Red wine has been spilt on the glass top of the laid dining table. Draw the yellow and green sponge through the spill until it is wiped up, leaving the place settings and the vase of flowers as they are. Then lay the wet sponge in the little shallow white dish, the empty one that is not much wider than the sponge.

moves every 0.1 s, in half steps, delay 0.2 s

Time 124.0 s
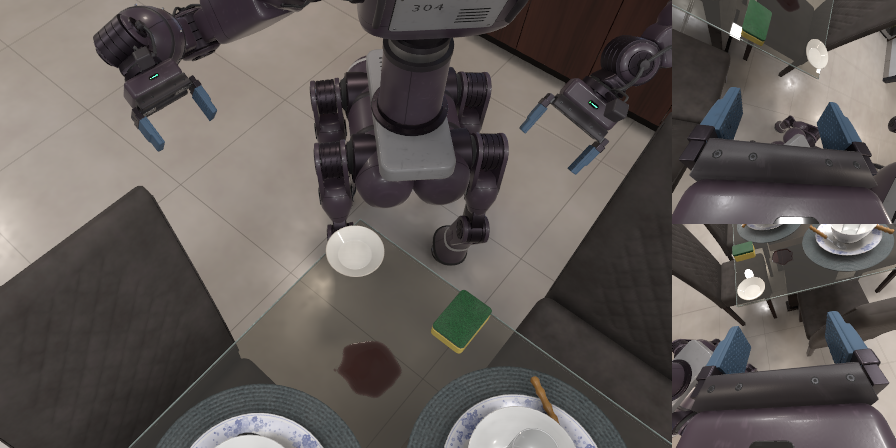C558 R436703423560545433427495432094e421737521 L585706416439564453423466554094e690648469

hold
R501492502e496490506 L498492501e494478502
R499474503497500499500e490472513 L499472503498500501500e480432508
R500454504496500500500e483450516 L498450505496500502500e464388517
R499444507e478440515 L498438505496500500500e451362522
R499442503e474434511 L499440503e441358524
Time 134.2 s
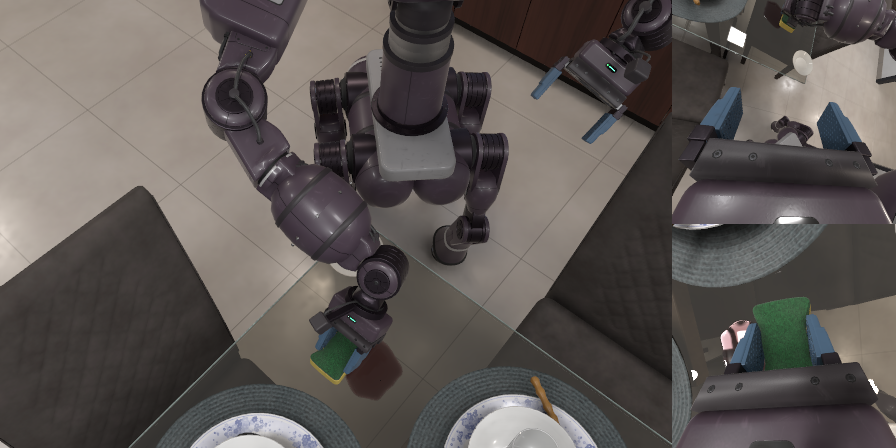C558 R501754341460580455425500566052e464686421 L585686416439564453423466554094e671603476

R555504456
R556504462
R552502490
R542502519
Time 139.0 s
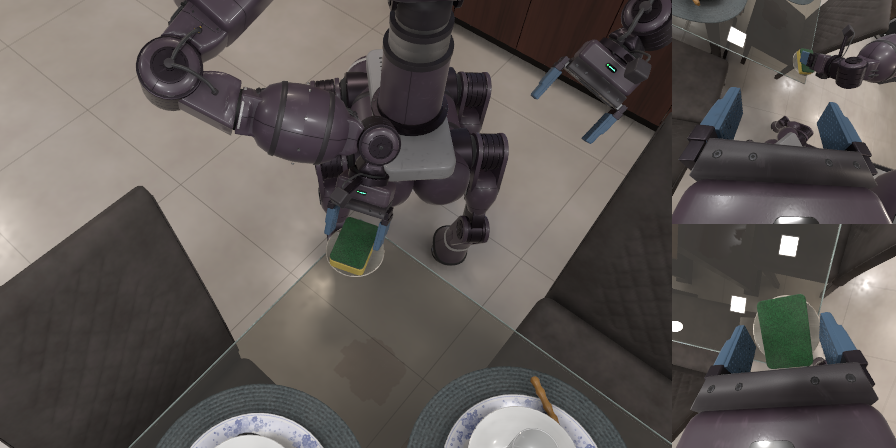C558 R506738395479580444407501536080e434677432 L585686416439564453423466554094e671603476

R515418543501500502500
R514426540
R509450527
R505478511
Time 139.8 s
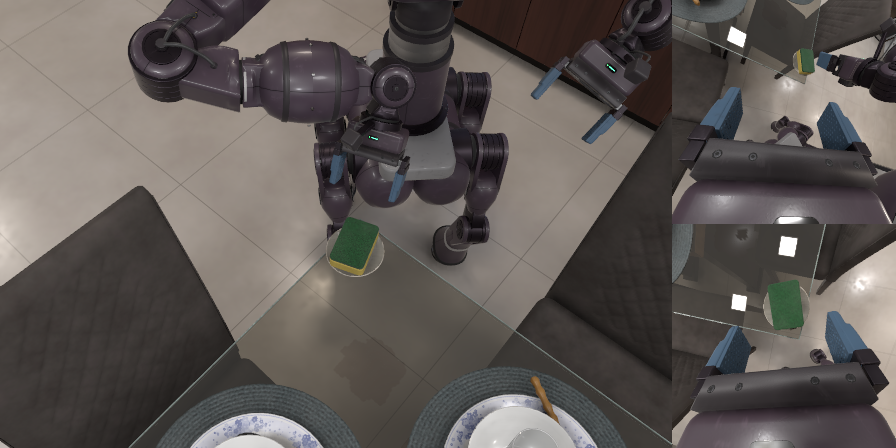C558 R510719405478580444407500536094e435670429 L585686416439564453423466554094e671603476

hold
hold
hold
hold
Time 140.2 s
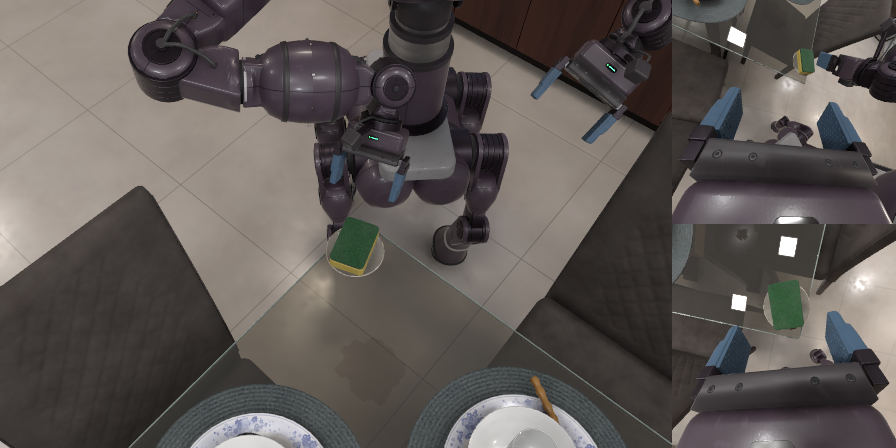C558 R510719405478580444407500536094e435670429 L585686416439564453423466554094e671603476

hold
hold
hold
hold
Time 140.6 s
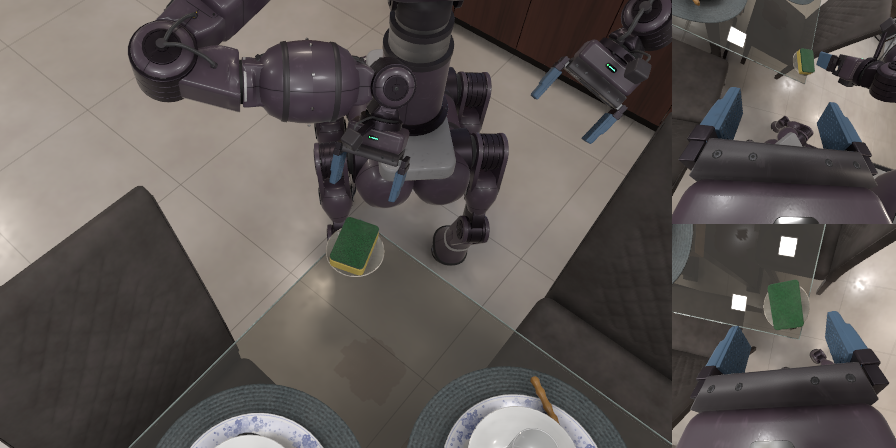C558 R510719405478580444407500536094e435670429 L585686416439564453423466554094e671603476

hold
hold
hold
hold
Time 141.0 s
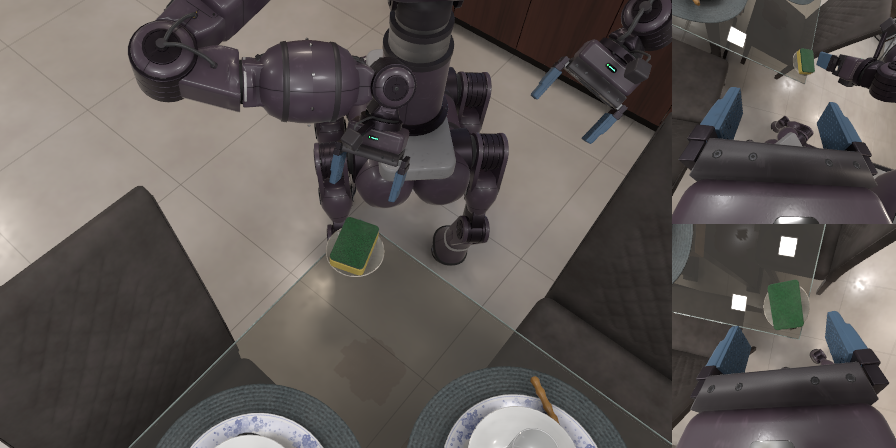C558 R510719405478580444407500536094e435670429 L585686416439564453423466554094e671603476

hold
hold
hold
hold
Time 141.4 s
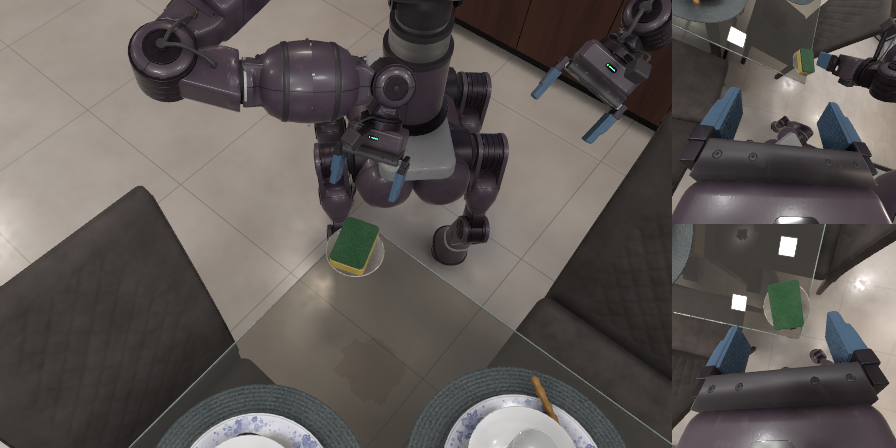C558 R510719405478580444407500536094e435670429 L585686416439564453423466554094e671603476

done
